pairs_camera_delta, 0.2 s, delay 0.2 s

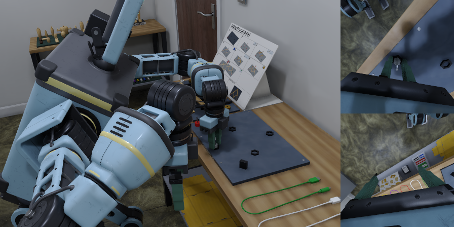R 19 156 784, 8 88 47, 3 -48 88, 110. L 160 106 1283, 8 87 48, 67 -40 63, 25. Base. Camera 744, -8 -87 -48

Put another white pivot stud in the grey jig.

R: position x=+0 y=+0 z=+0 | L: position x=-3 y=-31 z=-13 rotation rx=-0.1 ry=+0.0 rz=+0.0 | base forward=+0 left=+0 turn_left=+0.0
